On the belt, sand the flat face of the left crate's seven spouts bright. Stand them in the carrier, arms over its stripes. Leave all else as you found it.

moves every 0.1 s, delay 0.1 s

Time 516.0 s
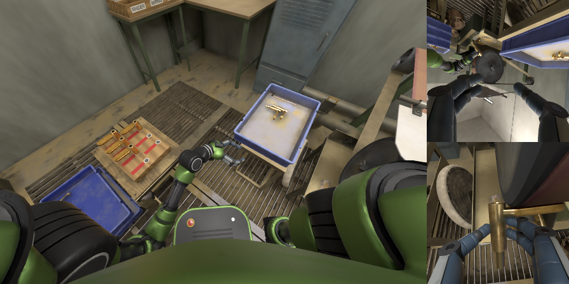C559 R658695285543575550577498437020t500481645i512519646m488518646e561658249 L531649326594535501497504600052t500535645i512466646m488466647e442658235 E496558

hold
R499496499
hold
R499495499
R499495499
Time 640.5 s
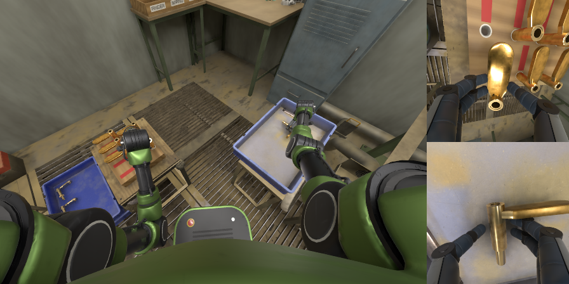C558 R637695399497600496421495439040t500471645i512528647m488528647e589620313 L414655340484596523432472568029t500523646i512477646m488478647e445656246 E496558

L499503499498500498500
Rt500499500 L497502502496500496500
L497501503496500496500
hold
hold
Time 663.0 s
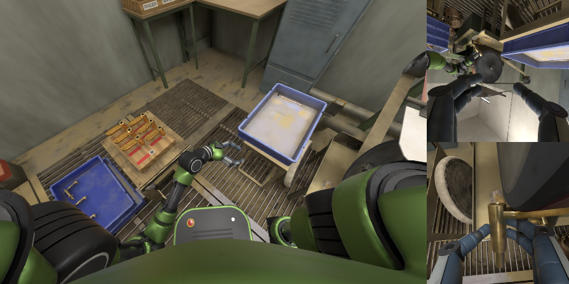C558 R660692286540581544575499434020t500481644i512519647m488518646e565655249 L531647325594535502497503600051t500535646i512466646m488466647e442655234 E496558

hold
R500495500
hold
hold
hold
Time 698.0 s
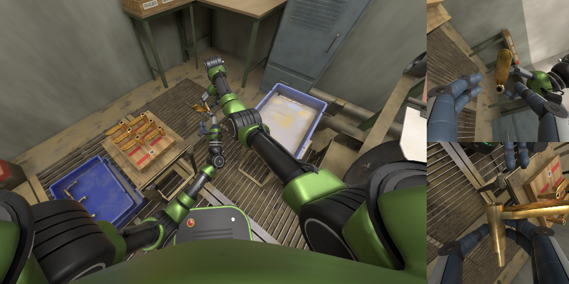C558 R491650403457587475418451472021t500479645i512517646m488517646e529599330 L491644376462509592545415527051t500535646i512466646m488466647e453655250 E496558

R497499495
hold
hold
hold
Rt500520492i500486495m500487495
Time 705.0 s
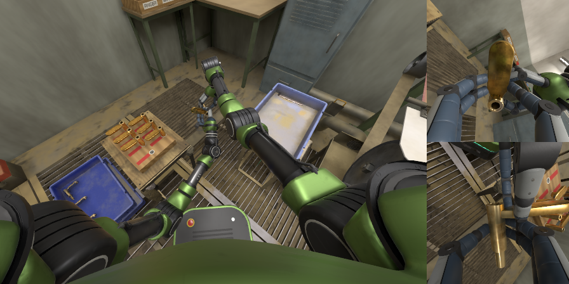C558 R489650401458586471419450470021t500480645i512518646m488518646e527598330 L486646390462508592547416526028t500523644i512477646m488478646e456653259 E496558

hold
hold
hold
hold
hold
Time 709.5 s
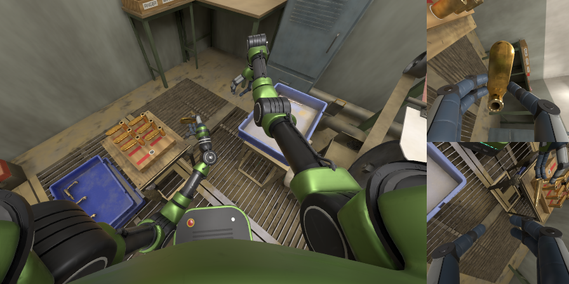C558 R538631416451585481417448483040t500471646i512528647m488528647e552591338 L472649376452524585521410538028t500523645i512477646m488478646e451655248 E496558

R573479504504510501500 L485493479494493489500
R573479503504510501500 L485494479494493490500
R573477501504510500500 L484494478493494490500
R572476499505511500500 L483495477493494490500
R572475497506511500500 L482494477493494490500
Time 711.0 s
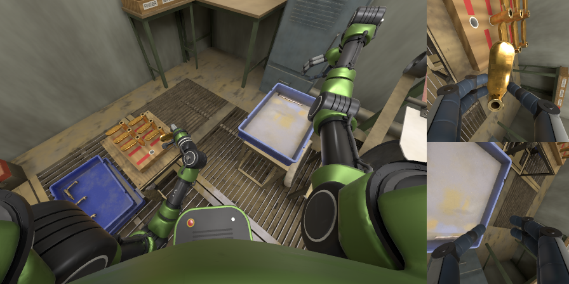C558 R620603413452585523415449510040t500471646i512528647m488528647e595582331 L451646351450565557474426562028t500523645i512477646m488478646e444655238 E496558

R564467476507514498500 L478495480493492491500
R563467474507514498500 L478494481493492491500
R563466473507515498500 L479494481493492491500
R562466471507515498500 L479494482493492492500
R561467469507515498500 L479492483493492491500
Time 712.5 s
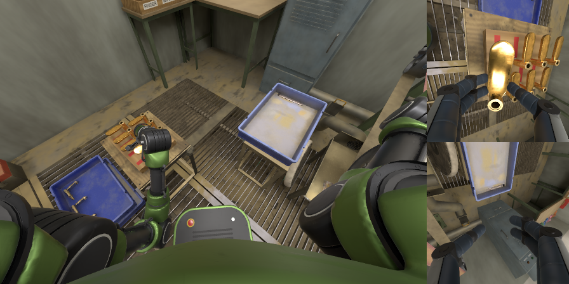C558 R690566377487573567429446545040t500471646i512528647m488528647e629568307 L425639335469592522433462564028t500523645i512477646m488478646e447655249 E496558

R547467449508517498500 L466492497497494491500
R546468448508517498500 L471505498498496493500
R543469449507516498500 L480517498499497495500
R537473454506515498500 L489523498
R528479463505512499500 L495521498
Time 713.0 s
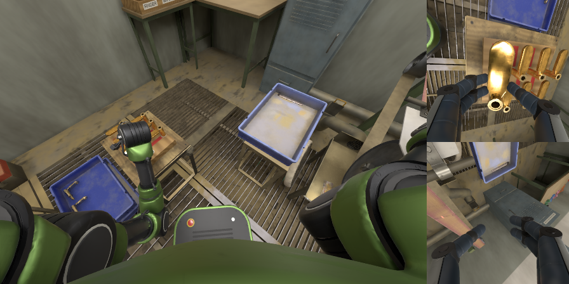C558 R709554358504566575439442554040t500471646i512528647m488528647e638563295 L414640334478596517425472561028t500523645i512477646m488478646e444654256 E496558

R517486476 L498514499
hold
hold
hold
hold
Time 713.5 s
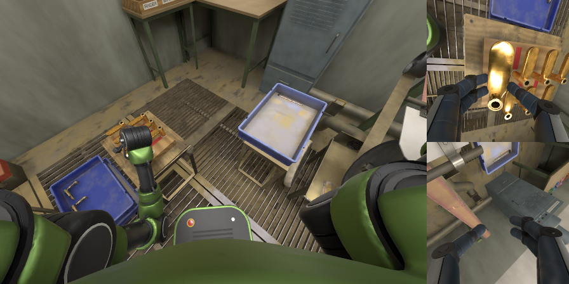C558 R715549351511563577443441557040t500471646i512528647m488528647e640560290 L414645334478596517425473560028t500523645i512477646m488478646e444655251 E496558

hold
hold
hold
R498499499
hold
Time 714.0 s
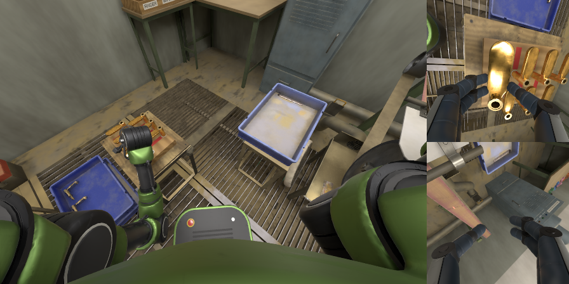C558 R715549351511563577443441557040t500471646i512528647m488528647e640560290 L414645334478596517425472560028t500523645i512477646m488478646e444655251 E496558

hold
hold
hold
hold
hold
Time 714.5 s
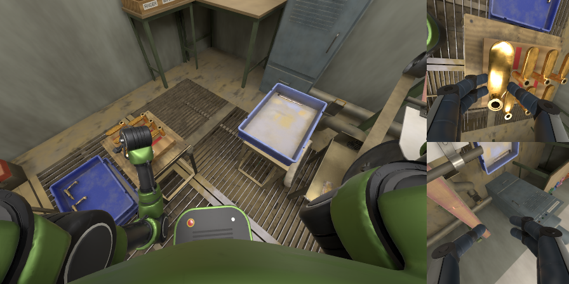C558 R715550351511563577443441557040t500471646i512528647m488528647e640561290 L414645334478596517425472560028t500523645i512477646m488478646e444655251 E496558

hold
hold
hold
hold
L499507499501500498500
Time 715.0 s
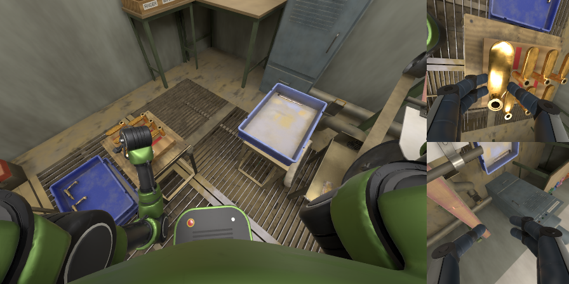C558 R715550351511563577443441557040t500471646i512528647m488528647e640561290 L414645334478596517425472560028t500523645i512477646m488478646e444655251 E496558

L498515500501499496500
L498520500
L498518499
L499513499501500499500
L500508499
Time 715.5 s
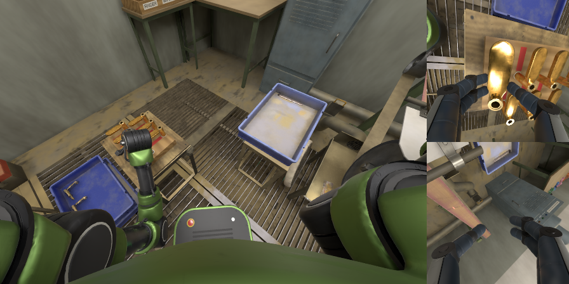C558 R715549351511563577443441557040t500471646i512528647m488528647e640561290 L413651334481597517424475559028t500523645i512477646m488478646e445655248 E496558

L501505498
L502503497
L503501496
L504501496
L504501496
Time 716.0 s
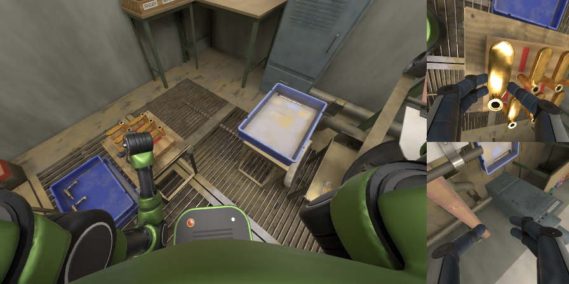C558 R715550351511563577443441557040t500471646i512528647m488528647e640561290 L414653334481597518424474559028t500523645i512477646m488478646e445655245 E496558

L502503497
L499503499498500497500
L496503501496500495500
L496501502
L497500501
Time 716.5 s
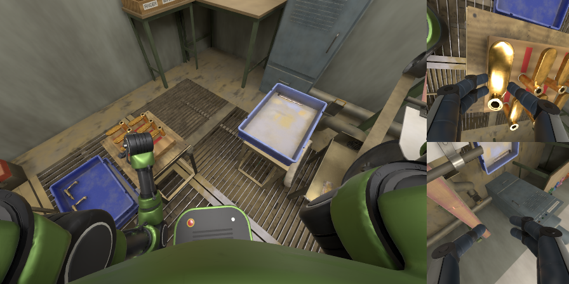C558 R715550351511563577443441557040t500471646i512528647m488528647e640561290 L414654334483597516423477559028t500523645i512477647m488478646e445655245 E496558

hold
R499498498
hold
hold
L495499503496501495500
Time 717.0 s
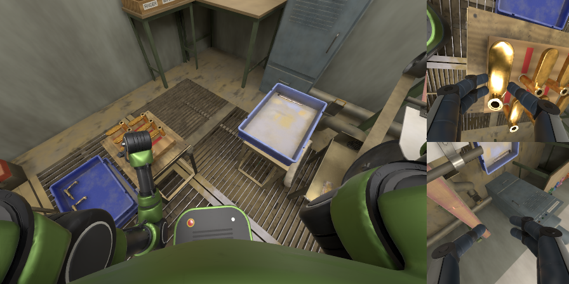C558 R715549351511563577443441557040t500471646i512528647m488528647e640561290 L414655334485598515423479560028t500523645i512477647m488478646e445655246 E496558

L491500507493501491500
L486502510490501488500
L485504511489500487500
L486506510490500488500
L488508509492500490500
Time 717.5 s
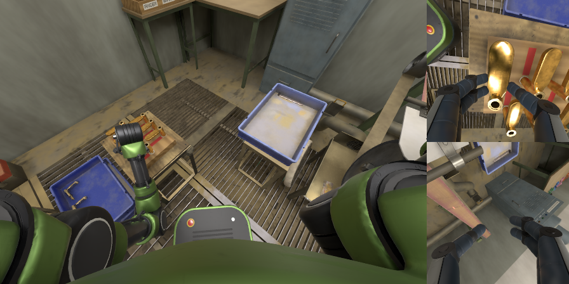C558 R715549351511563577443441557040t500471646i512528647m488528647e640561290 L410655337496600506421493561028t500523645i512477647m488478646e442654255 E496558

L492510505
L495510502
L498510500
L499509500
hold
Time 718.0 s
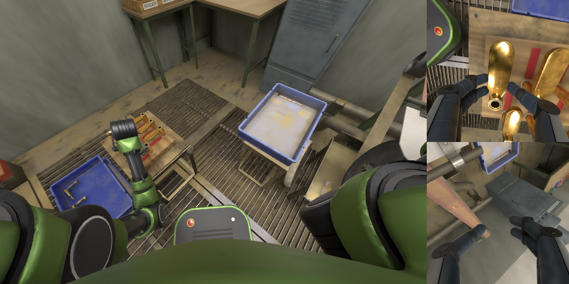C558 R715549351511563577443441557040t500471646i512528647m488528647e640560290 L408660339503600500421502562028t500523645i512477647m488478646e440653260 E496558

hold
hold
hold
hold
hold
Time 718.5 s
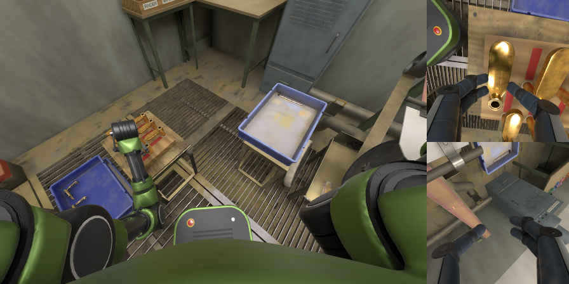C558 R715549351511563577443441557040t500471646i512528647m488528647e640560290 L408661339503600500421502562028t500523645i512477647m488478646e440653259 E496558

hold
hold
hold
hold
hold
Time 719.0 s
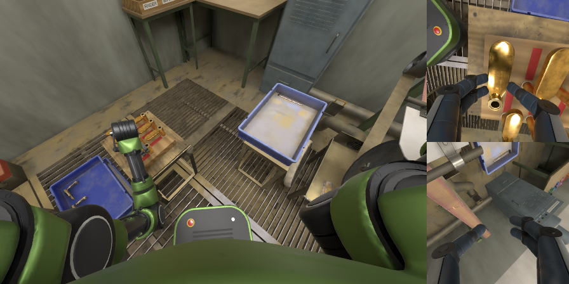C558 R715549351511563577443441557040t500471646i512528647m488528647e640560290 L408661339503600500421502562028t500523645i512477647m488478646e440653259 E496558

hold
hold
hold
hold
hold
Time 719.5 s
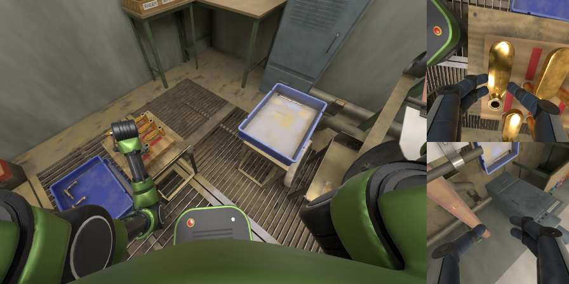C558 R715549351511563577443441557040t500471646i512528647m488528647e640560290 L408661339503600500421502562028t500523645i512477647m488478646e440653259 E496558

hold
hold
hold
hold
hold
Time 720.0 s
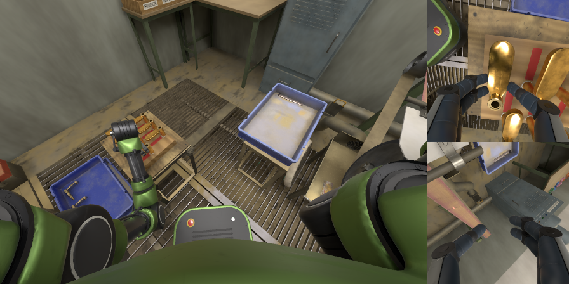C558 R715549351511563577443441557040t500471646i512528647m488528647e640560290 L408661339503600500421502562028t500523645i512477647m488478646e440653259 E496558

hold
hold
hold
hold
L500501499t500487495i500514495m500512496
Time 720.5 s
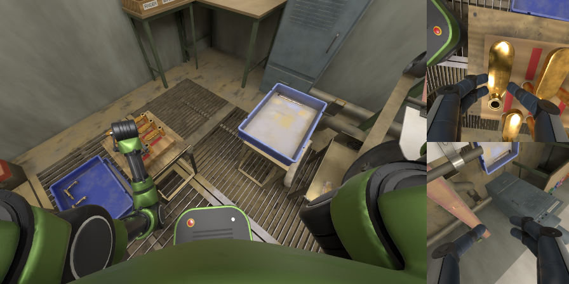C558 R715549351511563577443441557040t500471646i512528647m488528647e640560290 L408661339503600500421502562028t500523645i512477647m488478646e440653259 E496558

Lt500495499i500505499m500504499
Lt500501500i500499500m500499500
Lt500501500i500497500m500497500
Lt500502500i500496500m500496500
L499500499t500503500i500496500m500496500
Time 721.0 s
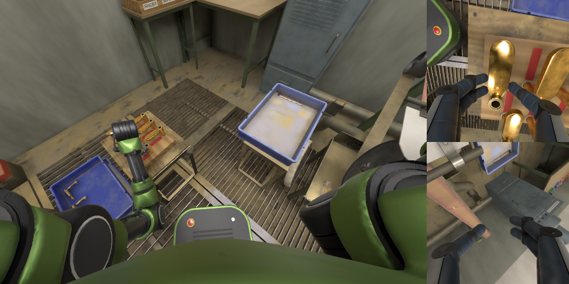C558 R715549351511563577443441557040t500471646i512528647m488528647e640561290 L408661339503600500421502562033t500526645i512475647m488476646e440653259 E496558

Lt500510500i500491500m500491500
Lt500508500i500493500m500492500
Lm500494500
hold
hold
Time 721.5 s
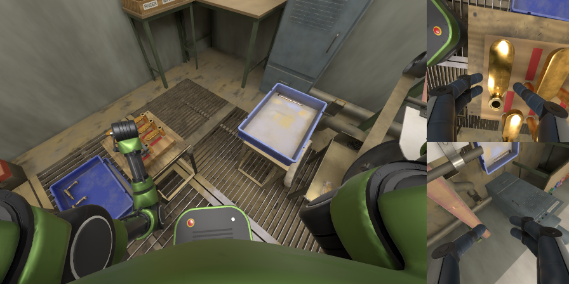C558 R715549351511563577443441557040t500471646i512528647m488528647e640561290 L408661339503600500421502562050t500534645i512467647m488467646e440653259 E496558

hold
hold
hold
L500499499
L499495499
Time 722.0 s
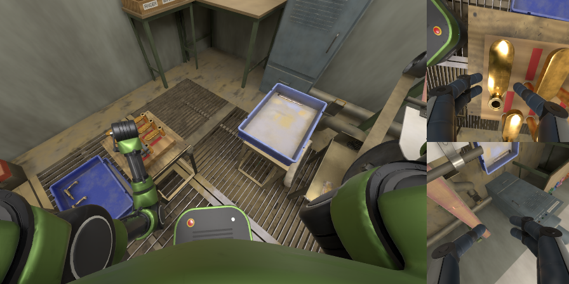C558 R715549351511563577443441557040t500471646i512528647m488528647e640560290 L408661339503600500421502562051t500535645i512466647m488467646e440653259 E496558

L499489499
L499480499
L501472500500500499500
L510465502502502497500
L522462504504505494500
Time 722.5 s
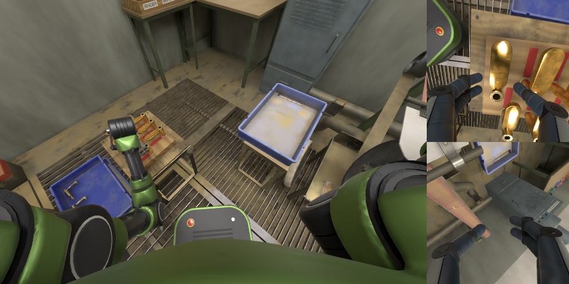C558 R715549351511563577443441557040t500471646i512528647m488528647e640560290 L408655339503600500421503562051t500535645i512466647m488467646e439653262 E496558

L539466506507508490500
L553475506509511486500
L563484505510512484500
L567491502510513483500
L570494499510513482500
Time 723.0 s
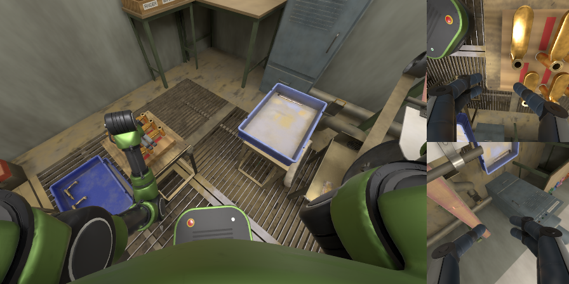C558 R715549351511563577443441557040t500471646i512528647m488528647e640561290 L425645341518598509430506571051t500535645i512466647m488467646e439652267 E496558

L570496495509514481500
L571498492509514481500
L570500489509513481500
L570502486508513480500
L570503484508512480500
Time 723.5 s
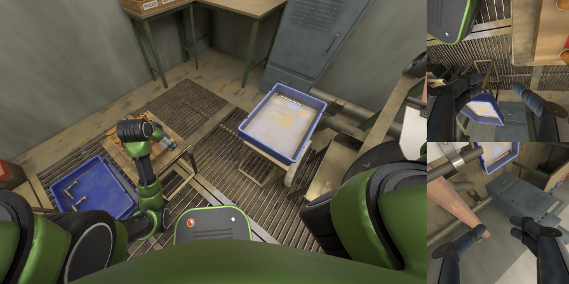C558 R715549351511563577443441557040t500471646i512528647m488528647e640561290 L453643340541590515445511583051t500535645i512466647m488467646e444654259 E496558

L570504482508512480500
L569505482508512480500
L569505483509513479500
L569506485509513479500
L570505486509513479500
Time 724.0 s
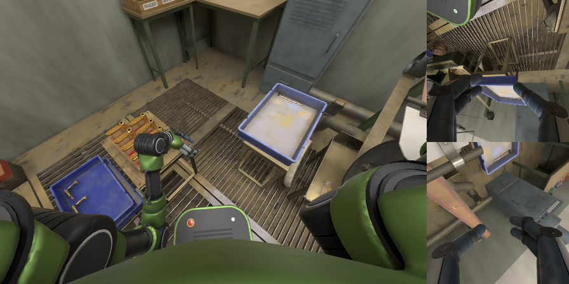C558 R714549351511563577443441557040t500471646i512528647m488528647e640561290 L480645334565575515463513592051t500535645i512466647m488467646e445655245 E496558

L570505487509513480500
L570504488509513480500
L570504488508513480500
L570504487508513480500
L569504486508512480500
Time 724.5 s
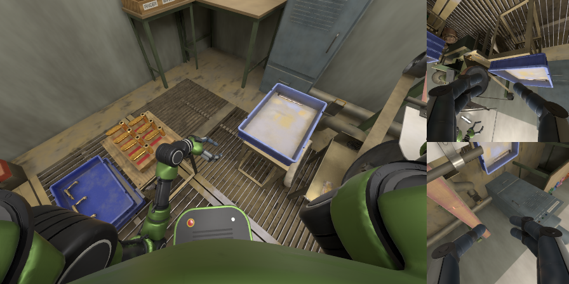C558 R714549351511563577443441557040t500471646i512528647m488528647e640561290 L508646330583555509483510598051t500535645i512466647m488467646e444655235 E496558

L562503486507511482500
L551502488505509484500
L534501491
hold
L507500498501501497500
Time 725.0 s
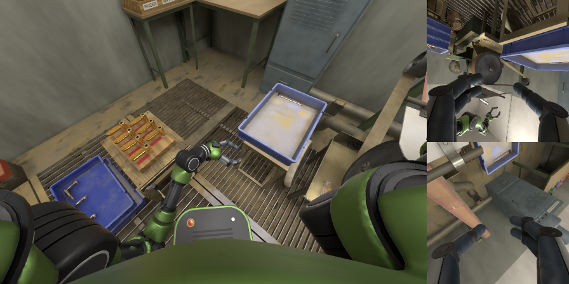C558 R714549351511563577443441557040t500471646i512528647m488528647e640561290 L529646325593536501497504600051t500535645i512466647m488467646e442655234 E496558

hold
L500500499
hold
hold
hold
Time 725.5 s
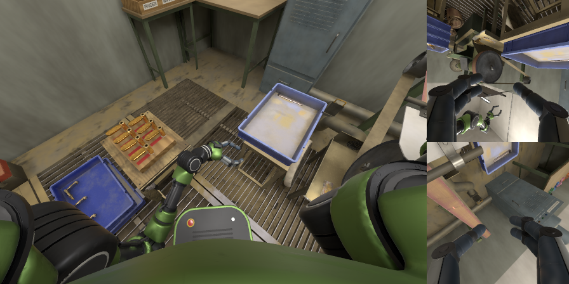C558 R714549351511563577443441557040t500471646i512528647m488528647e640561290 L530647325594535501498504600051t500535645i512466647m488467646e442655234 E496558

hold
hold
hold
hold
hold
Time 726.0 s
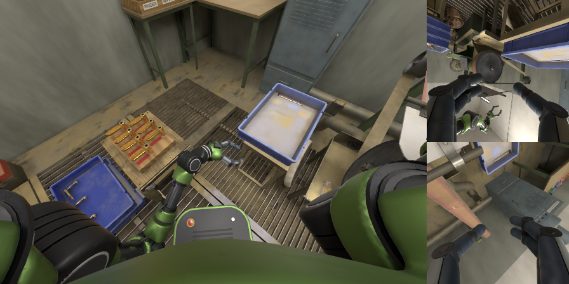C558 R714549351511563577443441557040t500471646i512528647m488528647e640561290 L530647325594535501498504600051t500535645i512466647m488467646e442655234 E496558

hold
hold
hold
hold
hold
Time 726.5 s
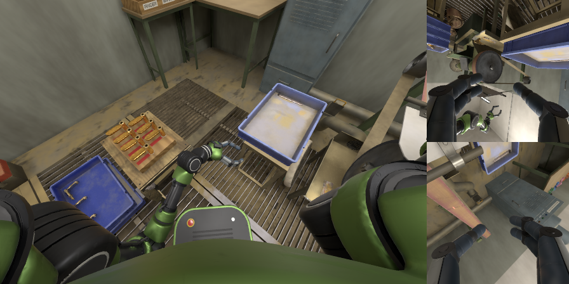C558 R714549351511563577443441557040t500471646i512528647m488528647e640561290 L530647325594535501498504600051t500535645i512466647m488467646e442655234 E496558

hold
hold
hold
hold
hold
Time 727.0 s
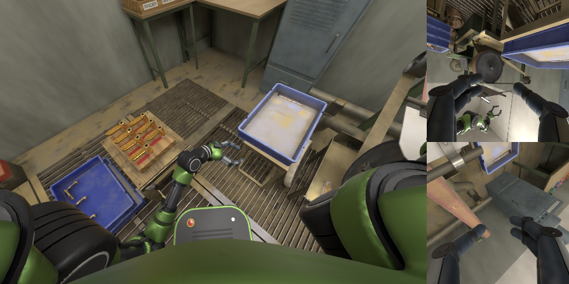C558 R714549351511563577443441557040t500471646i512528647m488528647e640561290 L530647325594535501498504600051t500535645i512466647m488467646e442655234 E496558

hold
hold
hold
hold
hold
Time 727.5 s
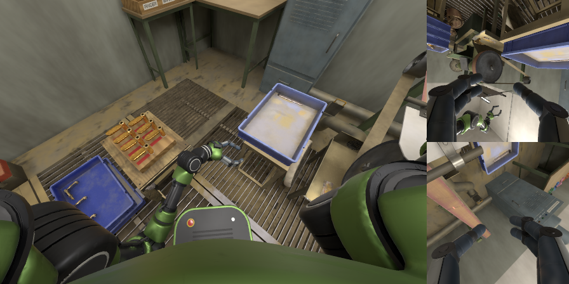C558 R714549351511563577443441557040t500471646i512528647m488528647e640561290 L530647325594535501498504600051t500535645i512466647m488467646e442655234 E496558

hold
hold
hold
hold
hold
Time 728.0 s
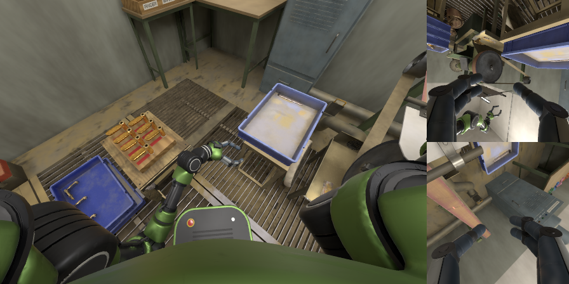C558 R714549351511563577443441557040t500471646i512528647m488528647e640561290 L530647325594535501498504600051t500535645i512466647m488467646e442655234 E496558

hold
hold
hold
hold
hold
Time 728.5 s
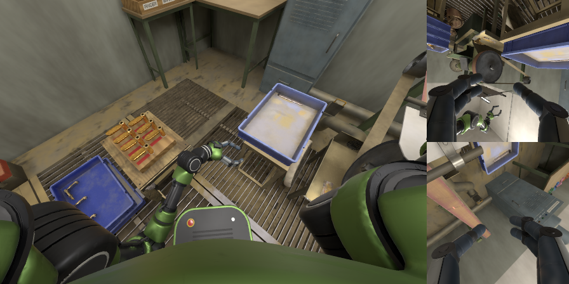C558 R714549351511563577443441557040t500471646i512528647m488528647e640561290 L530647325594535501498504600051t500535645i512466647m488467646e442655234 E496558

hold
hold
hold
hold
hold
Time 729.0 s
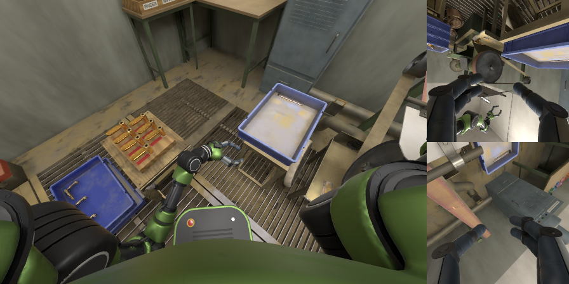C558 R714549351511563577443441557040t500471646i512528647m488528647e640561290 L530647325594535501498504600051t500535645i512466647m488467646e442655234 E496558

hold
hold
hold
hold
hold
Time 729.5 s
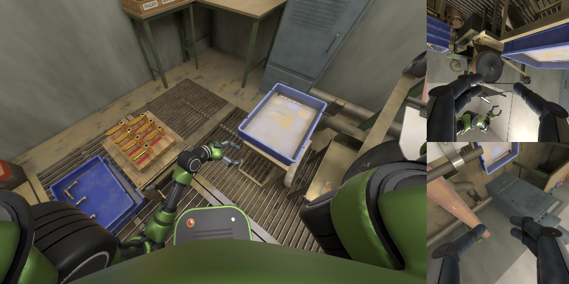C558 R714549351511563577443441557040t500471646i512528647m488528647e640561290 L530647325594535501498504600051t500535645i512466647m488467646e442655234 E496558

hold
hold
hold
hold
hold
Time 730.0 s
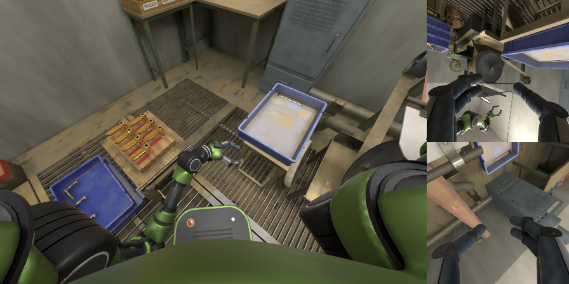C558 R714549351511563577443441557040t500471646i512528647m488528647e640561290 L530647325594535501498504600051t500535645i512466647m488467646e442655234 E496558

hold
hold
hold
hold
hold
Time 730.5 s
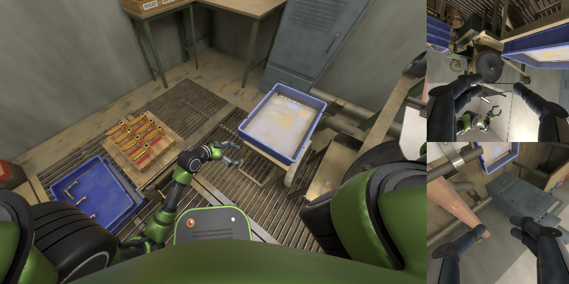C558 R714549351511563577443441557040t500471646i512528647m488528647e640561290 L530647325594535501498504600051t500535645i512466647m488467646e442655234 E496558

hold
hold
hold
hold
hold
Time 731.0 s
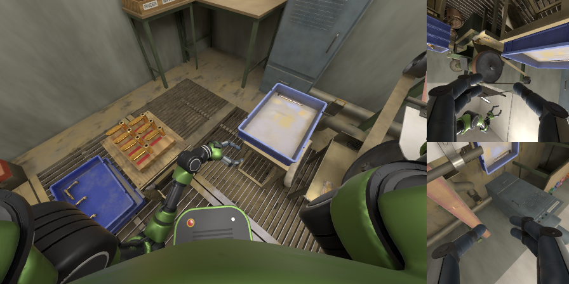C558 R714549351511563577443441557040t500471646i512528647m488528647e640561290 L530647325594535501498504600051t500535645i512466647m488467646e442655234 E496558

hold
hold
hold
hold
hold
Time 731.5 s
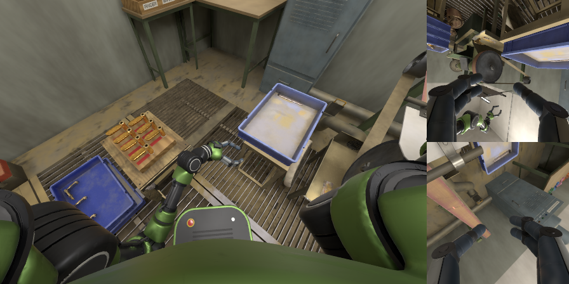C558 R714549351511563577443441557040t500471646i512528647m488528647e640561290 L530647325594535501498504600051t500535645i512466647m488467646e442655234 E496558

hold
B500500499
B501499490
B503499474
B505498456
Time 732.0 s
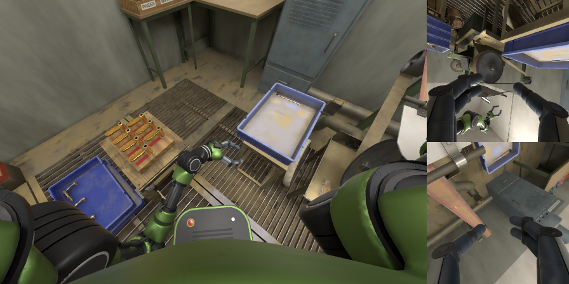C558 R716549349512563576443441558040t500471646i512528647m488528647e640561290 L531647325594535500499504600051t500535645i512466647m488467646e442655234 E496558

B506497442
B506496434
B507496431
B507496433
B506497440
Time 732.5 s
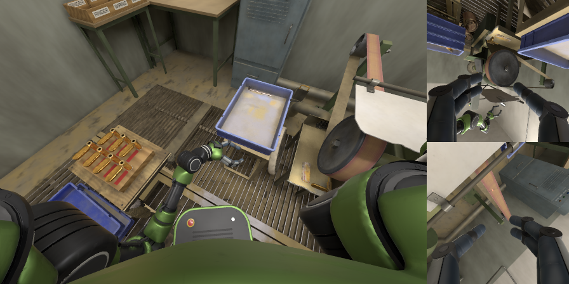C558 R716551350512563576444441558040t500471646i512528647m488528647e639562293 L531648327594535499499504600051t500535645i512466647m488467646e441657236 E496558

B504497453
B503498469
hold
hold
hold
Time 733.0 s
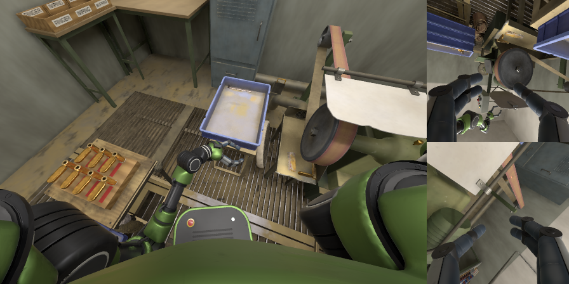C558 R715552348511563577443441557040t500471646i512528647m488528647e640563287 L530649322594535501498504600051t500535645i512466647m488467646e442658231 E496558

hold
hold
hold
hold
hold
